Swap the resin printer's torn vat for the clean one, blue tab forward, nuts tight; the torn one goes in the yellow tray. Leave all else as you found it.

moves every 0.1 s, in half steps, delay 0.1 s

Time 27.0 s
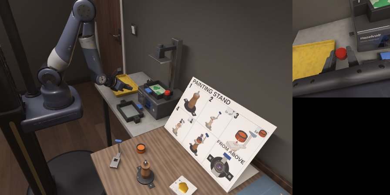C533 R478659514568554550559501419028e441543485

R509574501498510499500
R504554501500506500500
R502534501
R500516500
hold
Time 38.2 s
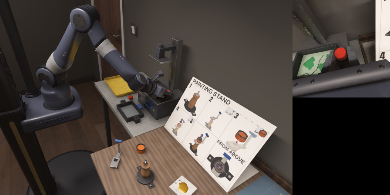C533 R531637474570551550558500419031e439542458

R482494502
R508496523
R533498530
R543500537
R539500535
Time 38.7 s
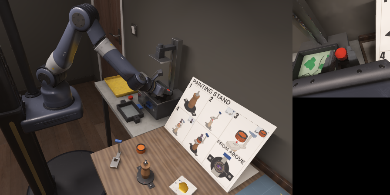C533 R536636478570551549557500418031e440543461

R529498515
R512498494
R481496472
R457496463
R466500469
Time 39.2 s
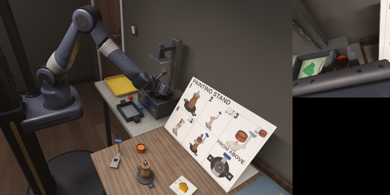C533 R535635477570551550558500419031e440543460

R487500484
hold
hold
hold
hold
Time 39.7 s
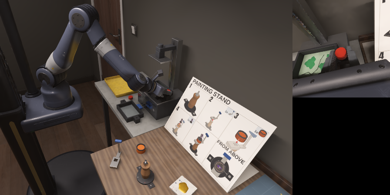C533 R533636475570551550558500419031e439542459

R500498497500502500493
R497498500500500500500
R497498500498486499500
R496500502498470499500
R496498502500462500494
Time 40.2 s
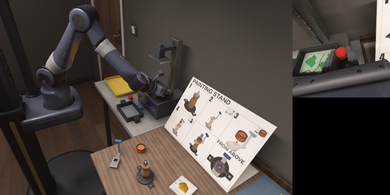C533 R533635476564551557567500426029e440544457

R494494501500464500500
R496494499500476500500
hold
hold
R497490500
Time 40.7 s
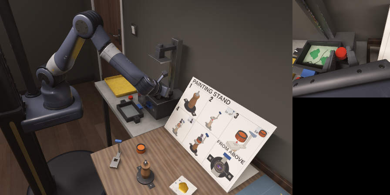C533 R532635476553551568579500439029e443547454

R494484498
R482486487500504500500
R468492473500510500500
R445498452500518500500
R429504438500522500500
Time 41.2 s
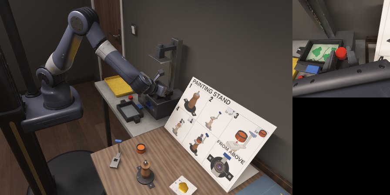C533 R526633470558551564574500433029e437542453

R424518437500526500500
R434536447500526500500
R453562462500526500500
R470586477500526500500
R490602490500526500500
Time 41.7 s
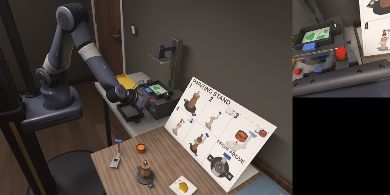C533 R510646458571551548556500417029e434542447

R504604498500524500500
R509592501499520502500
R508578503499516502500
R506556502498510499500
R503538502
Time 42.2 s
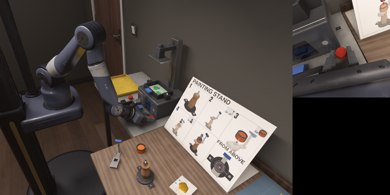C533 R512669458578551536542500409029e449558444

R499518502
R499504502
hold
hold
R500500500500500500500
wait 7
R500500500500500500537
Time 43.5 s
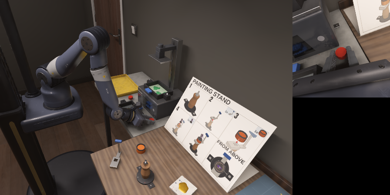C533 R512671458579551535541499409029e451560443

hold
R499500502500500503500
hold
hold
hold
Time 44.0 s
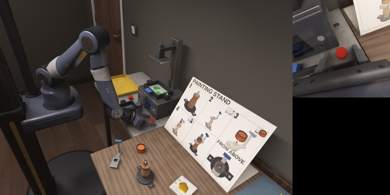C533 R512672458578551535541500409066e451560443

R498496499
R498486499
R497476500
R491468499500502503500
R483458500500504503500
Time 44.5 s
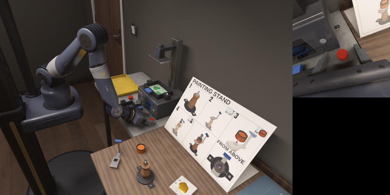C533 R512667458578552535541500409066e448555444

R472442509500502503500
R461432524501500506500
R458428546500496507500
R459434562498492506500
R463436571497490505500
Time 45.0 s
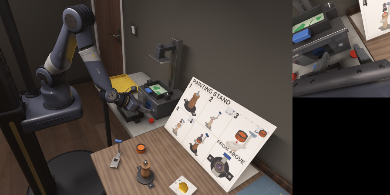C533 R502650466575556536542502409066e432538455

R473440571498490503500
R494452569497488500500
R515470559498488499500
R530486548498492499500
R533500533
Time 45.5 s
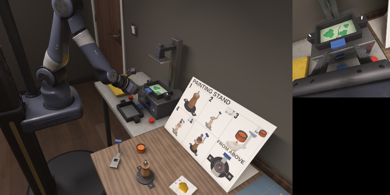C533 R502639483571557541550500413066e423531466

R522502518
hold
hold
hold
R508506503500500500469
R514512505
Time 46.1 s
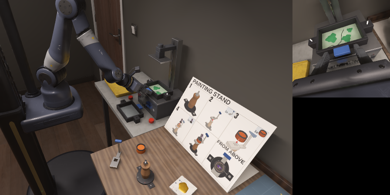C533 R505640486571557541550500413066e426532467

R509510504500498500500
hold
hold
hold
hold
R500492500
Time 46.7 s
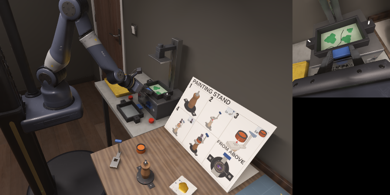C533 R507642486571557542551500414043e428534467

R501482498
R501468498
R498458499
R498452499
R496452499
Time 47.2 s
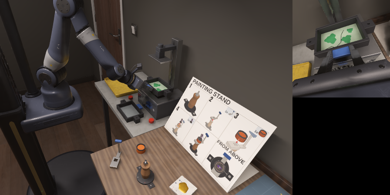C533 R507634486570558541551500414043e420530468

R483464507
R464480516
R442488530502500497500
R421488543
R416490554501502498500
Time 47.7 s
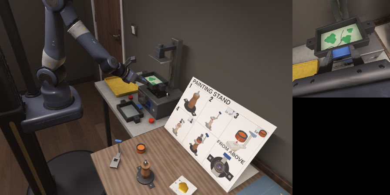C533 R495628493571557541550500414043e407525471

R419494561
R429498560
R434500556501500498500
R441500549
R449500545
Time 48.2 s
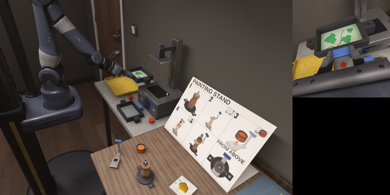C533 R476628508572557540549500413043e393522475

R458502539
R465502539
R471506538
R473510539
R473512539501502498500
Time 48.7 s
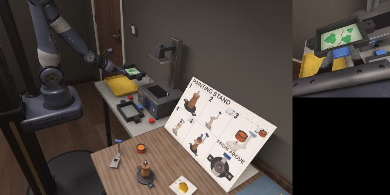C533 R466630519571557540549500413043e390522477

R470512543
R467514548
R465516554
R461520560
R455528564500502500500
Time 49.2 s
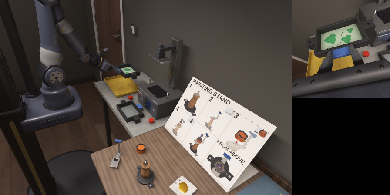C533 R457635533572557540548500412043e395523487

R459546559
R465566551
R471582545
R475584536
R486554520
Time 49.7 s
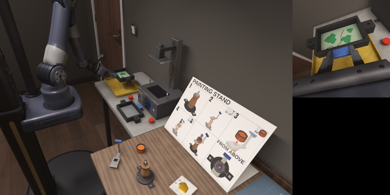C533 R448654547572557539547500412043e403536519

hold
hold
hold
R500498497
hold
R501504498
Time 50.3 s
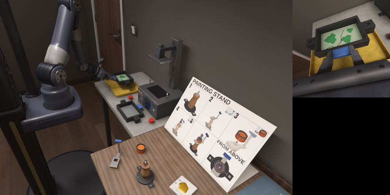C533 R447656548572557539547500412043e404538522

R503518500
R503532500
R503544500501498498500
R501544498
R500538497
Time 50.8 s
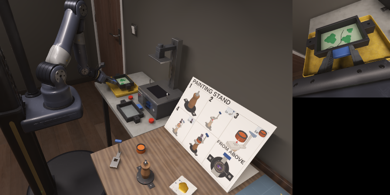C533 R448665548572557539548500412043e409548532

R500522497
R500506497
R500500497
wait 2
R501500498500500500522
hold
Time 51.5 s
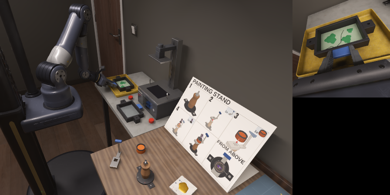C533 R448668548572557540548500412043e411552535

hold
hold
hold
hold
R498490496
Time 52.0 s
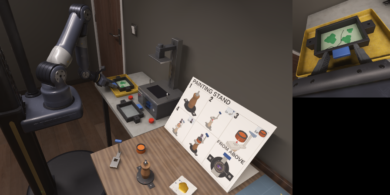C533 R448668548572557540548500412065e411552535

R495476494
R495470497504502505500
R497472500511506512500
R504468498523512523500
R507460493532518534500
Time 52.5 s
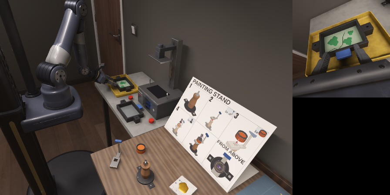C533 R447661548569560542543512411065e409543526

R512460479534526543500
R519472459528532547500
R526482445526538547500
R529486437521542546500
R528488435515544545500
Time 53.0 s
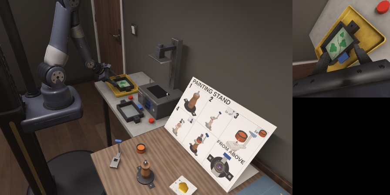C533 R453655537553574540501547412065e408529499

R528488432510544541500
R530490428505546538500
R530490428499546533500
R530492433494542530500
R527498436489538526500
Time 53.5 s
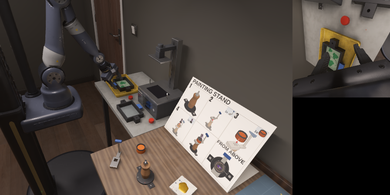C533 R460652519539589523451542424065e404525486

R524506441485536521500
R519514448484532520500
R518522454481530521500
R515524457477528518500
R513522460477524516500
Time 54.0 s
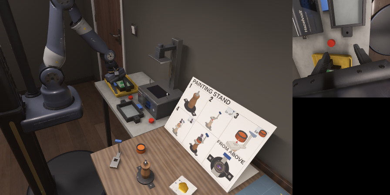C533 R465656505524597498423518438065e412527487

R512522462476524513500
R510526465479522510500
R508534474483516507500
R504530483489508505500
hold
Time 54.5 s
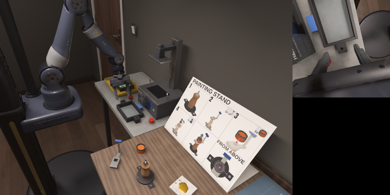C533 R468663497513597478413501450065e424533492

hold
R498500499
hold
R500504500
R500512500
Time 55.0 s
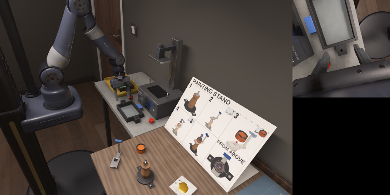C533 R468664497513597478413500450065e424534493

R501522498
R500532497
R498532499
R498528499
R498518499
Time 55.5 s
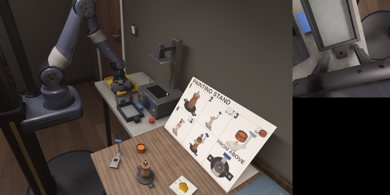C533 R468672497513597478413500450065e430538495

hold
hold
hold
R500498497498502499460
R501498498497502500460
R501498498499500502460
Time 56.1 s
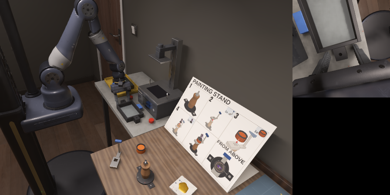C533 R468672497513596477413500451053e431539496

R501500498500500500465
R498500499
hold
hold
hold
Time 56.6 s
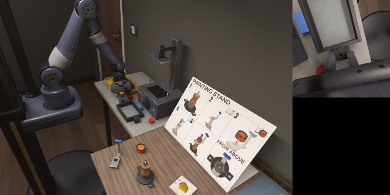C533 R468673497513596477413500451028e431539496

R498482499
R496462495500498500500
R488436489498490499500
R478414482498478499500
R471406472497464498500
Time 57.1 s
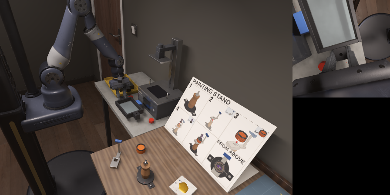C533 R465660495515597479417500444028e419531490

R465410463497452498500
R470424459497446498500
R478438458497444498500
R484450460496446499500
R490456462497450500500
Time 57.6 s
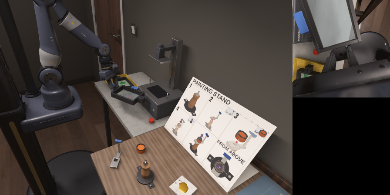C533 R458642485525596487454500411028e391522476

R492460463498452499500
R495464465498454499500
R501470467498454499500
R510476468498454499500
R518484467497454498500
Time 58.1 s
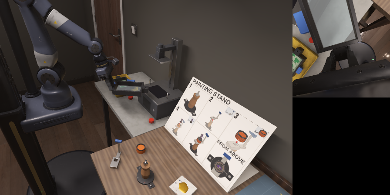C533 R457633476527596500497501400028e378522473

R526488467497452498500
R528490466498450499500
R530490465498448499500
R532488464500446497500
R535488464500442497500
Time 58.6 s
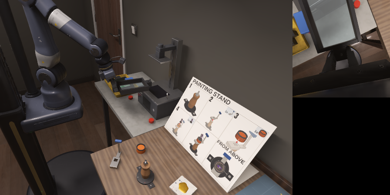C533 R465630467525596512545500411028e386522473

R545490470500440497500
R554494479498442499500
R562496485498440499500
R568498489501440498500
R570498490501440498500
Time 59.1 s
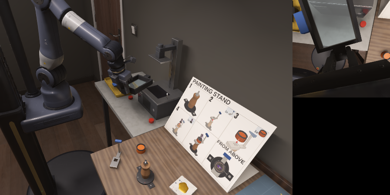C533 R480629462514596523586500450028e406525467

R569498492501440498500
R573500497501440498500
R577500505501442498500
R586500516500442500500
R594502526500440500500
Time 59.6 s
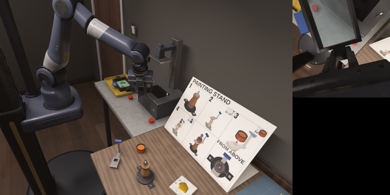C533 R501628462499596527600500505028e429535462

R596504533501442498500
R596502537503448500500
R591502541503460500500
R581506542501474498500
R559512534501486498500
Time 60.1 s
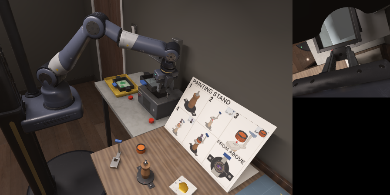C533 R526630472487596524588500548028e453555466

R533516523501494498500
R510510510
hold
hold
R498496499503500502500
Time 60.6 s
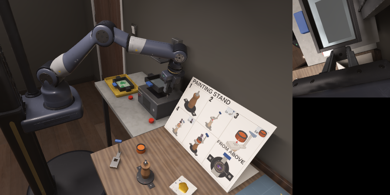C533 R531633475487596523587499550028e457559467

hold
hold
R497494500502498501500
hold
R496498502
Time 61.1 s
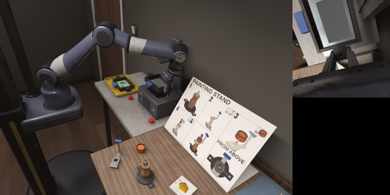C533 R531633475486596524586500551028e457560467

R494502505
R493508507500498500500
R493512503
R496512499
hold
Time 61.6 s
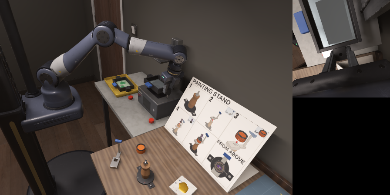C533 R530636476486596523586500551028e457560467

hold
hold
hold
R497496500
R496494502
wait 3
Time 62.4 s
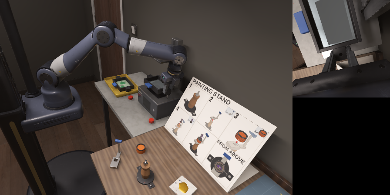C533 R530636476486596523586500552028e457560468

R497508498
R498518499
R498512499
hold
hold
